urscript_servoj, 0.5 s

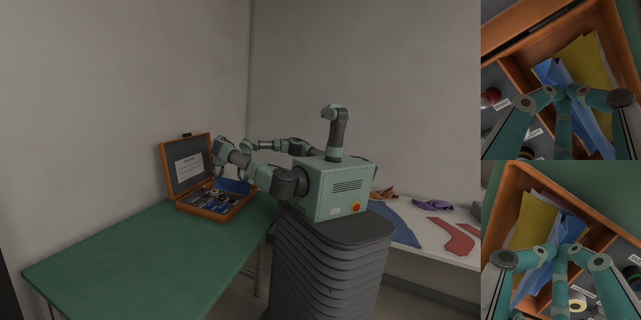R joints 98 -14 -96 53 -116 104 81, 550 148 110, 8 1 -100, -68 73 -5, 0, tips 0 -14 145, 6 0 147, -4 1 147. L joints 103 26 -114 53 -101 89 -48, 682 270 108, 15 2 -99, 68 -73 9, 2, tips 0 16 144, 4 1 147, -6 1 147. Torso joints 329. Base. Camera -607 678 622, 88 -38 -28, -39 -92 4
servoj([1.7146, -0.2464, -1.6749, 0.9191, -2.0208, 1.8104, 1.4120]) # right
rq_move(254) # right
set_thumb([0.000, -0.014, 0.145]) # right
set_index([0.006, 0.000, 0.147]) # right
set_middle([-0.004, 0.001, 0.147]) # right
servoj([1.8004, 0.4510, -1.9888, 0.9336, -1.7581, 1.5591, -0.8422]) # left
rq_move(252) # left
set_thumb([0.000, 0.016, 0.144]) # left
set_index([0.004, 0.001, 0.147]) # left
set_middle([-0.006, 0.001, 0.147]) # left
set_torso([0.329])
set_base([0.000, 0.000, 0.0000])

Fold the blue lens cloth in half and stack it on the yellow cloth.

servoj([1.6949, -0.2300, -1.6975, 0.9284, -2.0407, 1.7856, 1.4081]) # right
rq_move(237) # right
set_thumb([0.000, -0.003, 0.140]) # right
set_index([-0.015, -0.009, 0.132]) # right
set_middle([0.016, -0.009, 0.132]) # right
servoj([1.7683, 0.4453, -1.9676, 0.9367, -1.7642, 1.5012, -0.7865]) # left
rq_move(229) # left
set_thumb([0.000, 0.007, 0.139]) # left
set_index([-0.017, 0.010, 0.131]) # left
set_middle([0.016, 0.010, 0.132]) # left
set_base([0.000, 0.000, -0.0003])
